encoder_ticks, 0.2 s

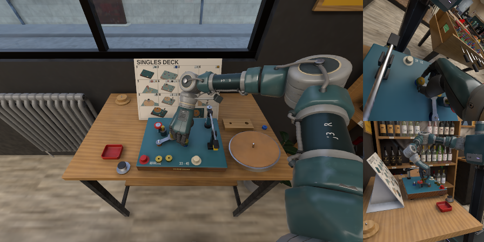R joints 104 41 -118 90 -42 80 72, 464 -129 881, 0 -1 -100, -80 60 0, 11, tips 15 28 124, 15 65 125, 7 43 73, -10 40 65, -21 39 59. Torso joints 622. Base. Camera 132 -24 1346, 68 -18 -71, -26 -97 0
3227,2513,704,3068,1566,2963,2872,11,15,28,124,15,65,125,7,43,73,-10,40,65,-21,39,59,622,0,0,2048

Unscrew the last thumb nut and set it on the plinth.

3220,2490,711,3051,1553,3010,2810,0,16,41,120,17,50,121,7,43,71,-10,40,63,-21,39,57,622,0,0,2048
